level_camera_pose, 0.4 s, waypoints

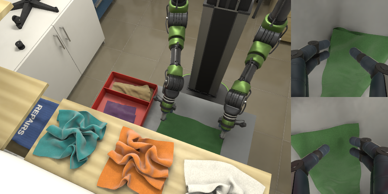R 36 1120 500, 0 100 0, 49 0 87, 36, tips 0 -27 145, 12 26 146, -12 26 147. L 316 1119 397, 0 100 0, -30 0 -95, 36, tips 0 27 145, 12 -26 146, -12 -26 146. Base. Camera 1183, -7 88 48, 100 8 0
R509780375500600500549500587036t500500500i500500500m500500500 L579780349500600500470500405036t500500500i500500500m500500500 B500500500

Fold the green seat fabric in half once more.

hold
